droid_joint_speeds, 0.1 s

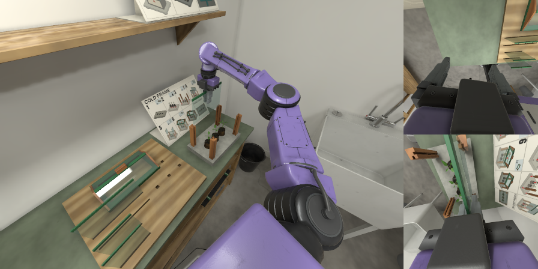R joints 109 49 75 54 -39 -120 -58, 605 -453 285, 0 0 -100, 98 22 0, 8. L joints 169 79 37 103 -12 -148 82, 401 440 380, 0 0 -100, 0 -100 0, 94. Torso joints 829. Base. Head -37 46. Camera 115 -49 686, 56 -42 -72, -60 -80 0

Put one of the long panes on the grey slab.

[-0.04, 0.01, -0.01, 0.01, -0.04, 0.07, -0.04, 1.00, 0.00, 0.00, 0.00, 0.00, 0.00, 0.00, 0.00, 0.00, 0.000, 0.000, 0.000, 0.00, 0.00, 0.00]
